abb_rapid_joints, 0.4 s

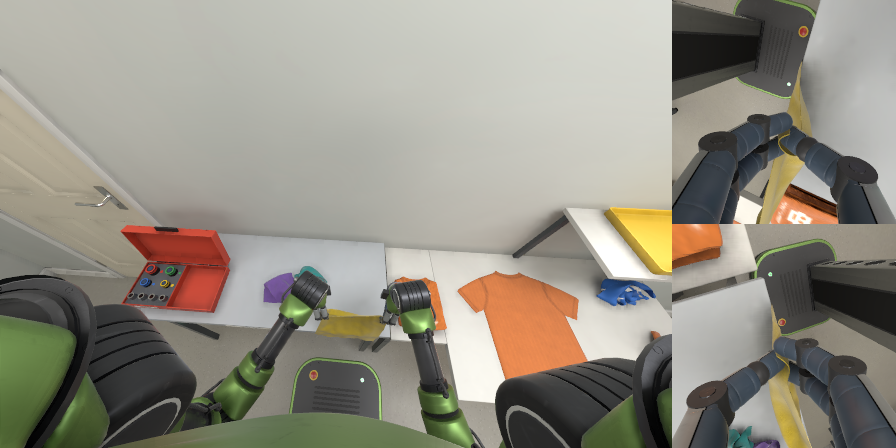R joints -14 -23 129 -4 -83 -156, 307 -144 160, -28 13 -95, -95 12 30, 0, tips 0 -7 145, 12 0 146, -12 2 147. L joints -31 -18 126 -11 -87 -138, 304 67 161, -28 -15 -95, 94 15 -30, 0, tips 0 5 145, 12 -2 146, -12 -3 147. Torso joints 754. Base. Camera 104 6 951, 59 5 -81, 8 -100 0
T_ROB_R: MoveAbsJ [-14.2,-22.6,128.5,-4.2,-83.2,-156.3], vmax, fine, tool0;
T_ROB_R: g_MoveTo 0.0;
T_ROB_R: Set_thumb [0.0,-6.8,145.2];
T_ROB_R: Set_index [11.5,0.4,146.3];
T_ROB_R: Set_middle [-11.5,1.9,146.7];
T_ROB_L: MoveAbsJ [-31.1,-18.4,125.7,-11.0,-86.8,-138.3], vmax, fine, tool0;
T_ROB_L: g_MoveTo 0.0;
T_ROB_L: Set_thumb [0.0,4.9,145.3];
T_ROB_L: Set_index [11.5,-2.0,146.4];
T_ROB_L: Set_middle [-11.5,-2.7,147.5];
Set_torso [754.3];
Set_base [0.0,0.0,0.0];

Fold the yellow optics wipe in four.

T_ROB_R: MoveAbsJ [-12.3,-17.8,122.3,-3.8,-80.0,-157.6], vmax, fine, tool0;
T_ROB_R: g_MoveTo 0.1;
T_ROB_R: Set_thumb [0.0,14.5,133.7];
T_ROB_R: Set_index [11.5,-16.3,137.2];
T_ROB_R: Set_middle [-11.5,-15.6,137.8];
T_ROB_L: MoveAbsJ [-27.6,-14.5,119.7,-10.8,-82.3,-141.2], vmax, fine, tool0;
T_ROB_L: Set_thumb [0.0,-17.0,132.8];
T_ROB_L: Set_index [11.5,13.3,138.3];
T_ROB_L: Set_middle [-11.5,16.5,137.3];
Set_base [0.0,-0.2,0.0];
